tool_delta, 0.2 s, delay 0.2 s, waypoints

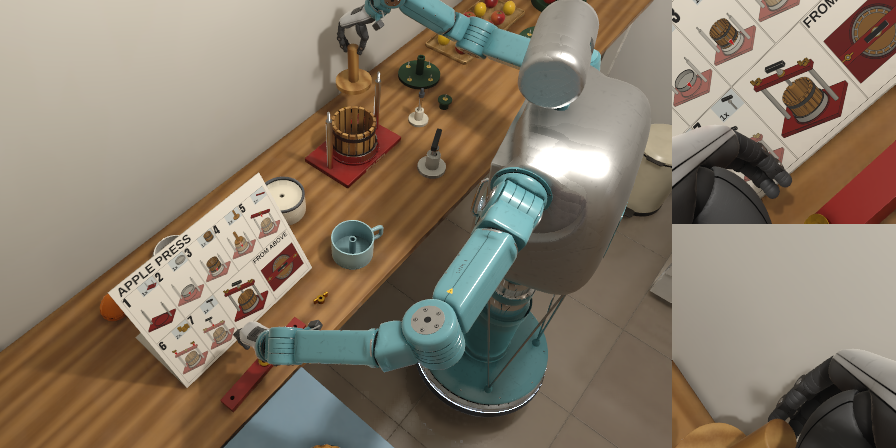R 32 955 1334, 0 100 -1, -89 0 46, 23, tips 15 26 124, 21 65 125, 3 63 125. L -182 1157 511, 0 100 0, 79 0 -61, 62, tips 15 -8 124, 21 -85 125, 4 -85 125. Base. Camera 1221, -1 80 60, 100 2 0

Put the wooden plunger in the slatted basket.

R592466496499499504486t503527490i499481493m502492497 L500499501500500500501t500500500i500500500m500500500
